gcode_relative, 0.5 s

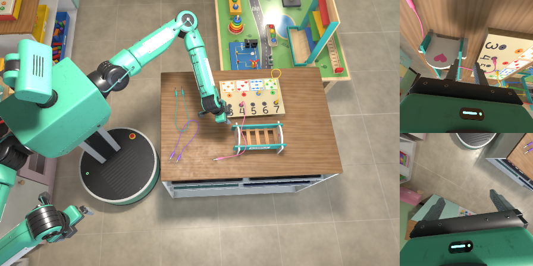R 458 -203 486, 0 0 -100, 0 100 0, 110. L 467 589 161, 33 35 -88, -73 68 0, 35. Base. Camera 770 72 1491, -24 25 -94, 69 72 1

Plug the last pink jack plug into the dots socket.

T1 G91 G1 X0.2 Y-0.3 Z-0.1
T2 G91 G1 X74.1 Y-106.2 Z-43.3 A-13.2 B11.9 C5.2 S35.5
